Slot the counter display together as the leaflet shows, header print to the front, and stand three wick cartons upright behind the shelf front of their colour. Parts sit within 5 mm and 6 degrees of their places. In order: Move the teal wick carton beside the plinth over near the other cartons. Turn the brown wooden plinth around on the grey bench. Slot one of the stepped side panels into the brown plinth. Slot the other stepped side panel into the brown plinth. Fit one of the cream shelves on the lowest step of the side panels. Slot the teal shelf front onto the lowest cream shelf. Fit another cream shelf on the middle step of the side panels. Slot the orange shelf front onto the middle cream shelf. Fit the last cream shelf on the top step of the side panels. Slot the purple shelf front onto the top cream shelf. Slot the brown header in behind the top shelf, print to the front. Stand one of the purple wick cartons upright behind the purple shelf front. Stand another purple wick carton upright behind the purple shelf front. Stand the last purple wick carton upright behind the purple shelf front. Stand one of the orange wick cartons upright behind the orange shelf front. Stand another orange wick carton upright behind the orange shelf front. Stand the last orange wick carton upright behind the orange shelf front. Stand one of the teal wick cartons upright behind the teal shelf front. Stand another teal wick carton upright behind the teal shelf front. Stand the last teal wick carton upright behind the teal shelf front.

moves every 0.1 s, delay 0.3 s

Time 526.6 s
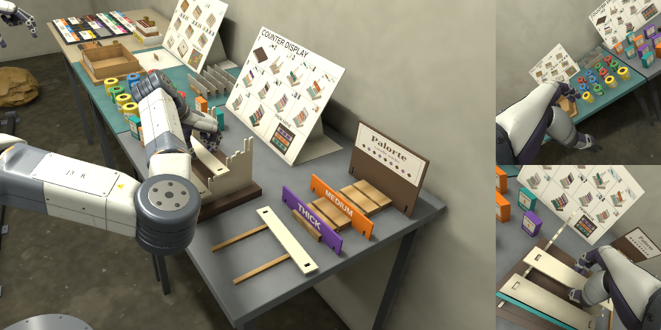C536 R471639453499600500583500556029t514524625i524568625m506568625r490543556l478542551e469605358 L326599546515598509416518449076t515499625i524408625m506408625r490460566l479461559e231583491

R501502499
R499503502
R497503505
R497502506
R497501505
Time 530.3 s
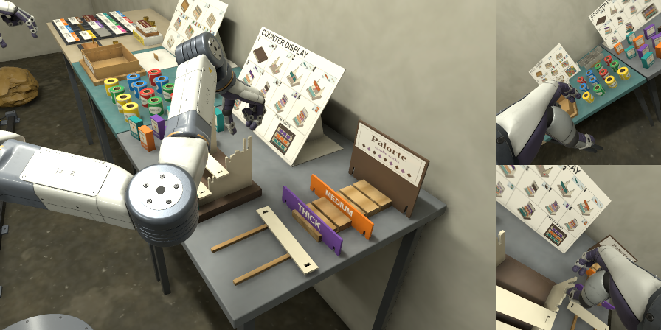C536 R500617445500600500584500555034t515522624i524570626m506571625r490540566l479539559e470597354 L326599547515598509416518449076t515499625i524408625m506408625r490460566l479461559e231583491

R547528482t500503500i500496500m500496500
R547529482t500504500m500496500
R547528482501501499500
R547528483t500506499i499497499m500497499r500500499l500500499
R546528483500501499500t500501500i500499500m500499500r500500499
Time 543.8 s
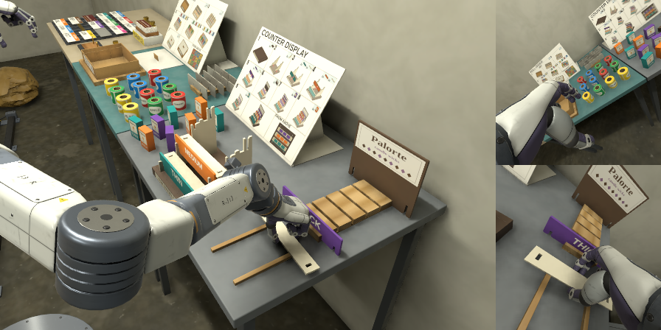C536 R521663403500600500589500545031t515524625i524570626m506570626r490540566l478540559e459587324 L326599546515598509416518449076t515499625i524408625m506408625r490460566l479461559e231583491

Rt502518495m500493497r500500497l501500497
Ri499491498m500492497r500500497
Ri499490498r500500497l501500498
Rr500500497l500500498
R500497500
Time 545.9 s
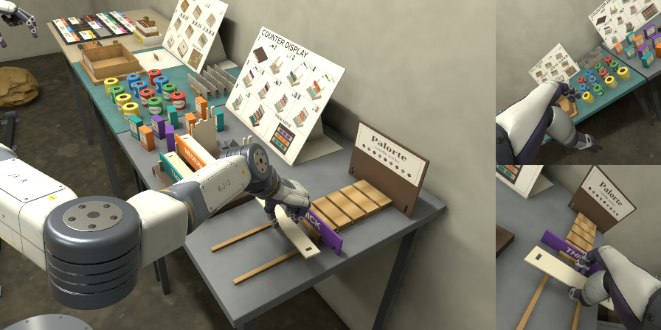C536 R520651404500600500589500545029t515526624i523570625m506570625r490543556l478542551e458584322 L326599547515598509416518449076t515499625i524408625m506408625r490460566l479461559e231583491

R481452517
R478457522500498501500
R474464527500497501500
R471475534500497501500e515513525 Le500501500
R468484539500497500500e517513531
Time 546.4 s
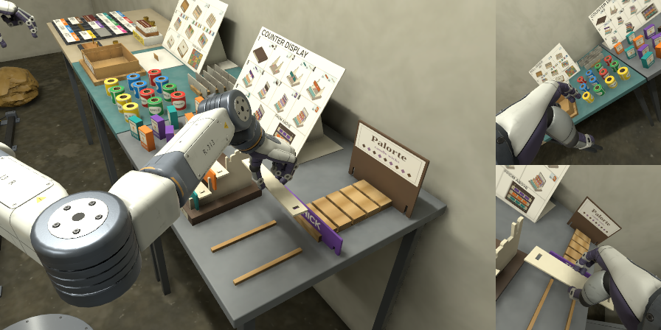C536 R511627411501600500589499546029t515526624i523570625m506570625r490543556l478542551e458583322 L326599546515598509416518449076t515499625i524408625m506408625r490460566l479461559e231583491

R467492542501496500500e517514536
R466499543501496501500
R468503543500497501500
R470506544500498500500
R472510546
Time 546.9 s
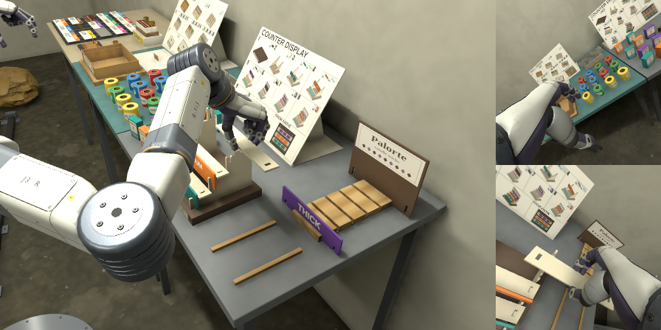C536 R496615428500600501586499551029t515526624i523570625m506570625r490543556l478542551e465590335 L326599546515598509416518449076t515499625i524408625m506408625r490460566l479461559e231583492

R475514545500499500500
R482518539
R490521531
R498520519
R503516509
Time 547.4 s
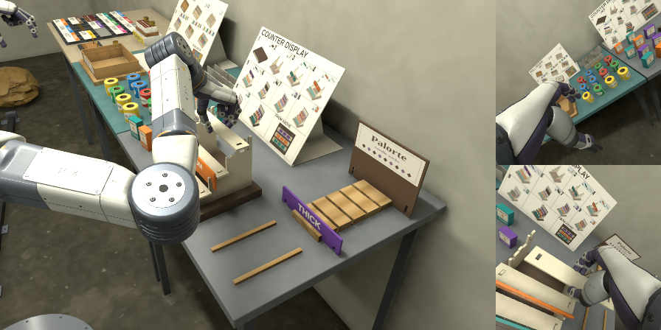C536 R482619450500600501584500554029t515526624i523570625m506570625r490543556l478542551e471598358 L326599547515598509416518449076t515499625i524408625m506408625r490460566l479461559e231584492

R503509502
hold
hold
hold
R502502501
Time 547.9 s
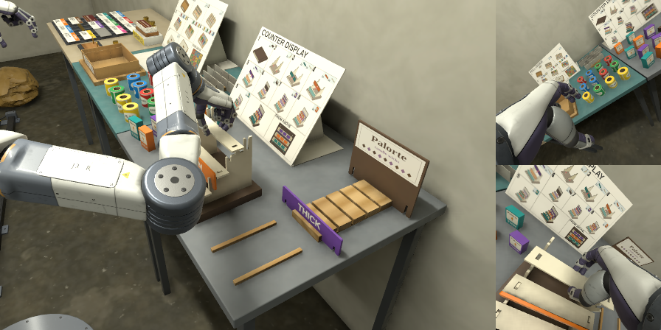C536 R480627460500600501584500554029t515526624i523570625m506570625r490543556l478542551e471603366 L326599546515598509416518449076t515499625i524408625m506408625r490460566l479461559e231584492

R504505501
R503506501
R502504501
R501502501501500500500
hold
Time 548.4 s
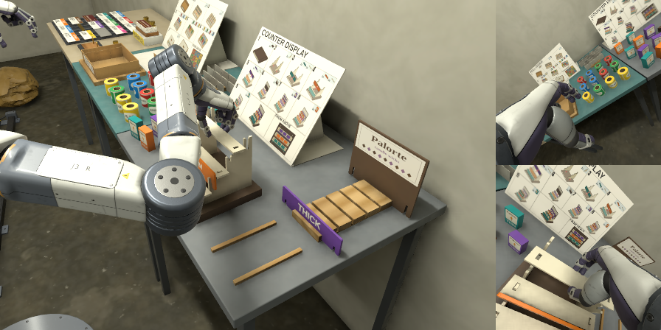C536 R481629460500600501584500554029t515526624i523570625m506570625r490543556l478542551e471603366 L326599547515598509416518449076t515499625i524408625m506408625r490460566l479461559e231584492

R499500502
R497500505
R497500505
R498500504
hold
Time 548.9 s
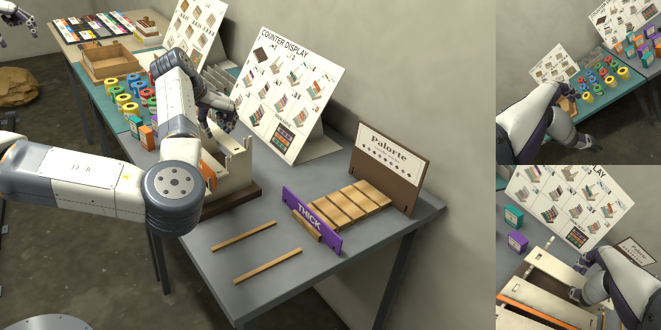C536 R481630461499600502584499554029t515526624i523570625m506570625r490543556l478542551e471604366 L326599546515598509416518449076t515499625i524408625m506408625r490460566l479461559e231584492

R498500502
hold
R499501501
R501502498
R504502494t503517496
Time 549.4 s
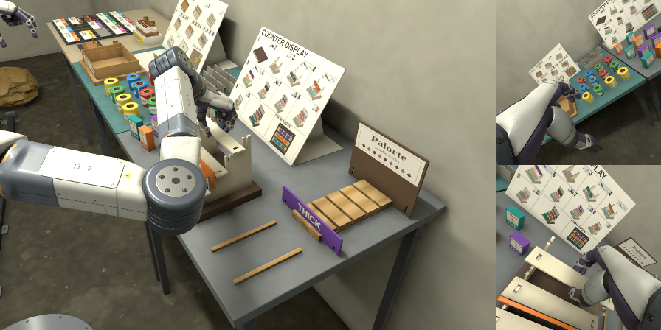C536 R480630462500600502584499554029t515526624i523570625m506570625r490543556l478542551e471604368 L326599546515598509416518449076t515499625i524408625m506408625r490460566l479461559e231584492

R505502492
R505501493
R503501496
R502500498
R501500498
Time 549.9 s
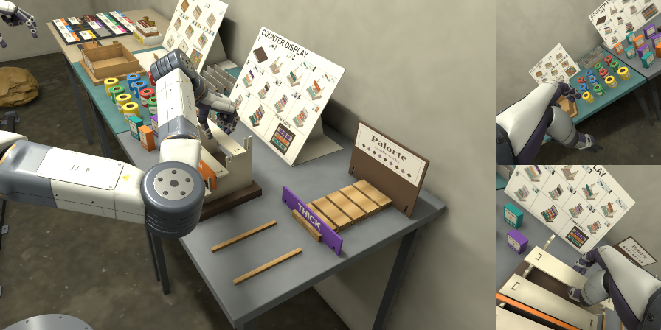C536 R481630460500600502584499554029t516526624i523570625m506570625r490543556l478542551e471604365 L326599547515598509416518449076t515499625i524408625m506408625r490460566l479461559e231584492

R501501499
R499502502
R497502504
R496501504
hold
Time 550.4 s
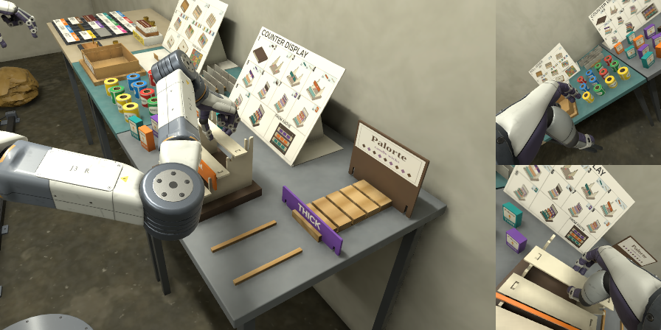C536 R482631459500600502584499555029t516526625i524570625m506570625r490543556l478542551e471604364 L326599547515598509416518449076t515499625i524408625m506408625r490460566l479461559e231584492

R499500501
hold
hold
Rt501509498i500495499m500496499
Rt499500500i500499500m500499500
Rt500498500i500502500m500502500
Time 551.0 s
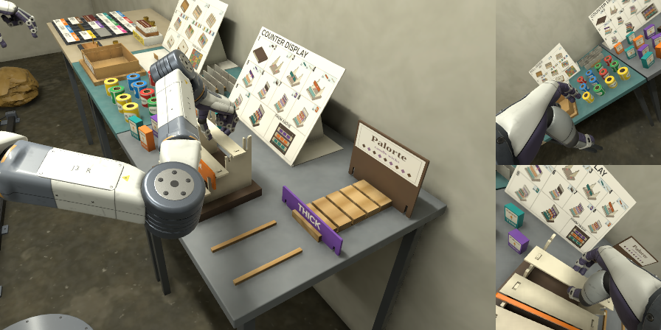C536 R481631460500600502584499554029t516526625i524570625m506570625r490543556l478542551e471605366 L326599546515598509416518449076t515499625i524408625m506408625r490460566l479461559e231584492

Rt500496500i500505500m500504500
Rm500504500
Rt500497500i500502500
Rt500497500m500499500r500500503l500499501
Rm500499500r500498506l501498505
R500497500t499499500r500499504l500498504
R500492500r500498506
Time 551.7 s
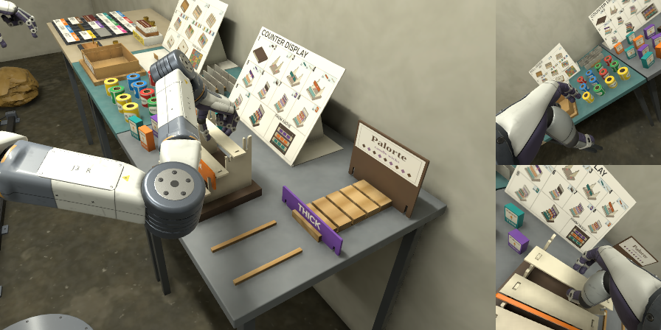C536 R481631460500600502584499554039t516521625i524575625m506575625r490543556l478542551e471605366 L326599547515598509416518449076t515499625i524408625m506408625r490460566l479461559e231584492

R502486494r500498504l501498503
R505482482l501499503
R510481468500501499500r500500502e499485469
R513484457500502498500e497480457
R518490453t500512500i500488500m500489501l500501502e493480451
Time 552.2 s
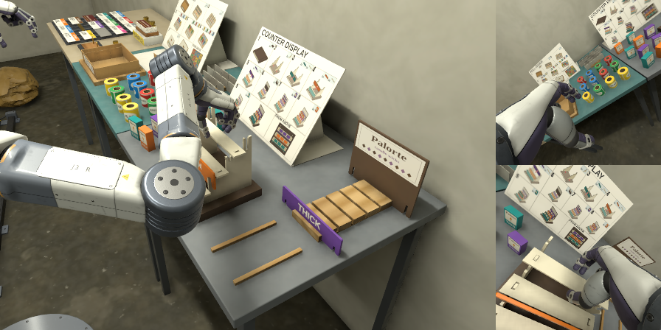C536 R481627459500600502584499554039t515520625i524574625m506573625r490540564l479538556e471604366 L326599547515598509416518449076t515499625i524408625m506408625r490460566l479461559e231584492

R523496453t500505499i500497500m500499500
R529503458500500500500t500504500i500496500m500497500
R535511462t500501499i500498499m500498499
R539517468t501508499i499493499m500493499r500500499l500500499
R542521474t500504500i500495500m500496500r500500501l501500500
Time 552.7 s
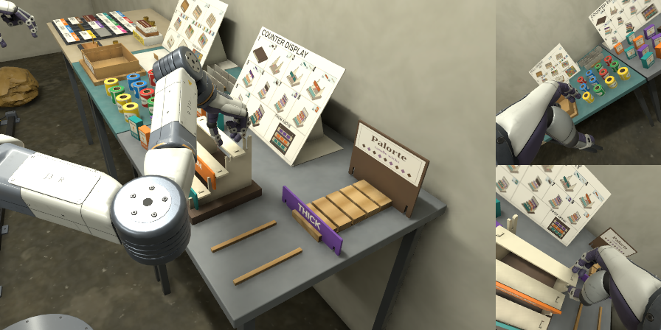C536 R490622438502600502585498553027t515526624i524568626m506569625r490540566l479539559e468595345 L326599546515598509416518449076t515499625i524408625m506408625r490460566l479461559e231584491

R543523478500501499500t500503500i500497500m500496500
R544525480t500501500m500499500r500500501
R544525482t501508498i499496499m500496499r500500498l500500498
R544525483t500501500i500499500m500499500r500500499l499500500
R542524484t500506498i499496499m500497499r500500498l500500499
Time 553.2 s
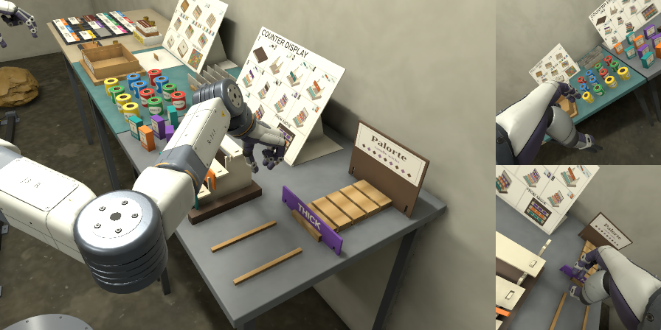C536 R510631424502600502585498552018t515530624i524563625m506563625r490540566l479539559e463590331 L326599546515598509416518449076t515499625i524408625m506408625r490460566l479461559e231584491

R539522485500501499500t499498500i500501500m500500501r500500501l500500501
R530518488t499497501i500501501m500501501
R521512491
R512506495
hold
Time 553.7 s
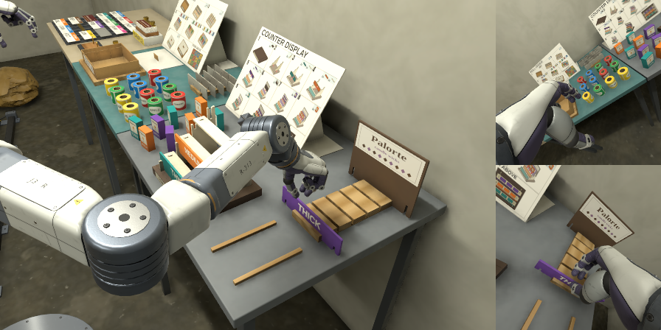C536 R531643415502600502586497552011t515535623i523560624m506561625r490540565l479539559e463593332 L326599546515598509416518449076t515499625i524408625m506408625r490460566l479461559e231584491

hold
hold
R500504501
R500509501
R500516502500500499500
R501519501
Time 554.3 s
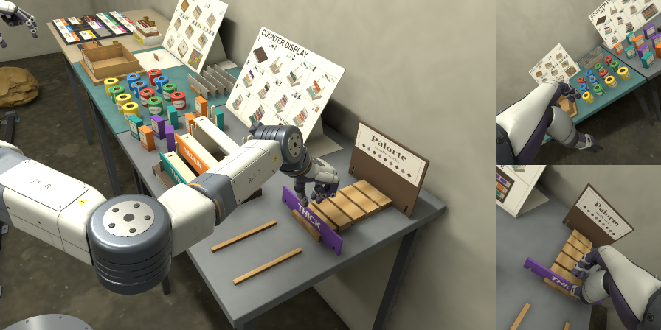C536 R536645414503600502586497552016t515531624i523562626m506562625r490540566l479539559e464594334 L326599547515598509416518449076t515499625i524408625m506408625r490460566l479461559e231584492

R501516501
R500511500t500505500i500494500m500495500
R500506500501500500500
R501502499t500505500i500493499m500495500
R501500498t500504500i500493499m500495500
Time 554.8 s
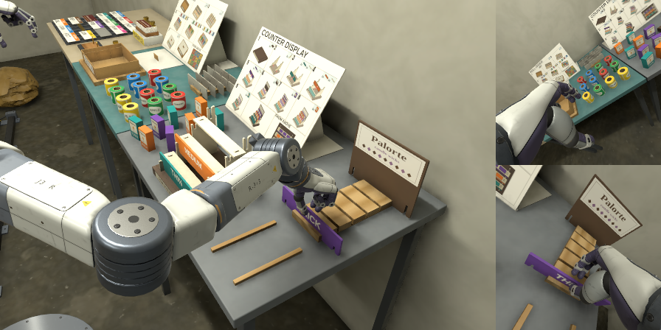C536 R536653414504600502586496551016t515531624i523562626m506562625r490540566l479539559e464596334 L326599547515598509416518449076t515499625i524408625m506408625r490460566l479461559e231584492

Rt500504500i500494500m500495500
Rt500499500i500499500m500494500
Rt500503499i499498499m500499499
Rt501509497i499496498m499498498r500500498l500500499
Rt502516494i499494497m499497497r500500497l501500497
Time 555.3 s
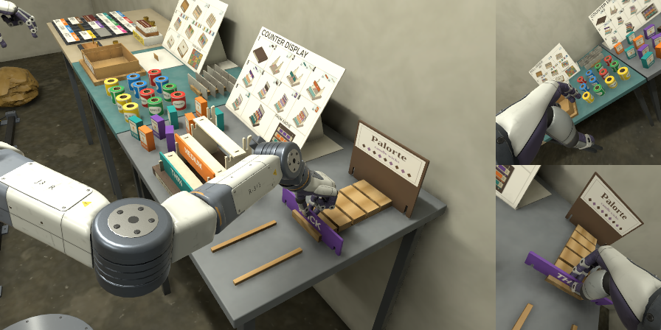C536 R536654414504600503586496551003t515536625i524554626m507554626r490540566l479539559e464596334 L326599546515598509416518449076t515499625i524408625m506408625r490460566l479461559e231584492

Rt502515495m499495497
Ri498492497m500494497r500500497
R500497500t501513496r500500497l500500498
R500493500l500500498
R500487500r500500497l500500498
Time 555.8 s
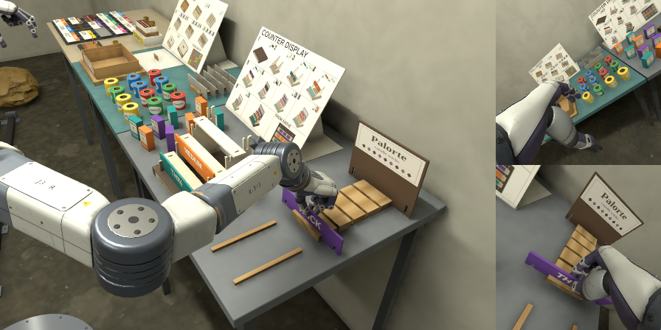C536 R536654414504600502586496551000t515538624i524554625m506554625r490540563l479539557e464596334 L326599547515598509416518449076t515499625i524408625m506408625r490460566l479461559e231584492

R500483500r500500497l500501498
R500484500
R500488500r500501497l500501498
hold
R500498500
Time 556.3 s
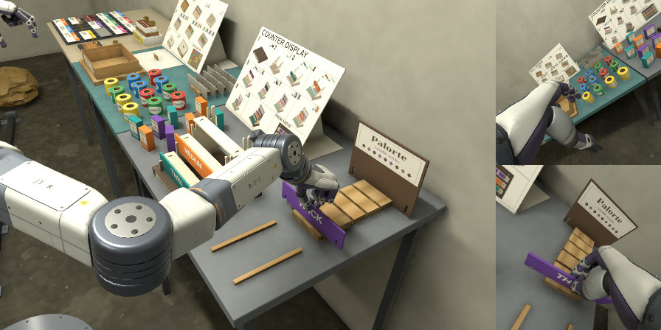C536 R536649414504600503586495551000t515538624i524553626m507554625r490540559l479540554e464595334 L326599547515598509416518449076t515499625i524408625m506408625r490460566l479461559e231584492

Rr499501499l500501499
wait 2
R497495500r500502499
R493489501
R485478501
R478470502
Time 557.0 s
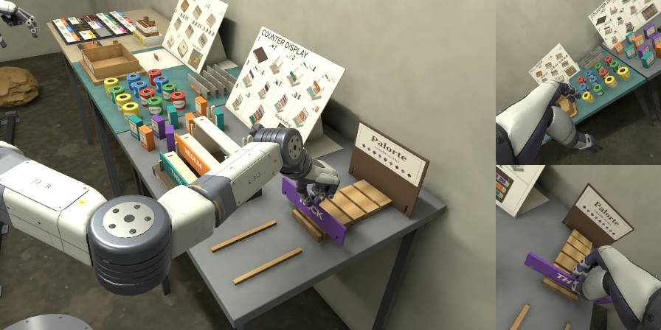C536 R536646414504600502586496551000t515538624i524553626m507554625r490542556l478541551e464594333 L326599547515598509416518449076t515499625i524408625m506408625r490460566l479461559e231584492

R472461502
R470458503
R469456503
R468457504
R466459509
